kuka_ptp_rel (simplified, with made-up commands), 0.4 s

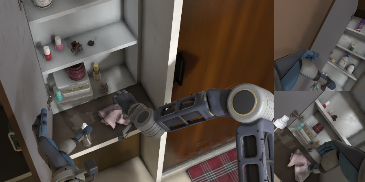R joints 21 63 53 107 27 -45 -63, 807 47 119, 36 9 -93, 90 22 38, 49, tips 12 8 104, 18 70 105, 3 70 105, -11 70 102. L joints 16 -38 -17 139 105 25 -39, 511 232 583, 84 -52 -13, -54 -83 -14, 81, tips 13 10 103, 18 -89 104, 3 -89 105, -11 -90 102. Torso joints 329. Camera -8 227 1404, 55 -16 -82, -27 -96 1

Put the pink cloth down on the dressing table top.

END
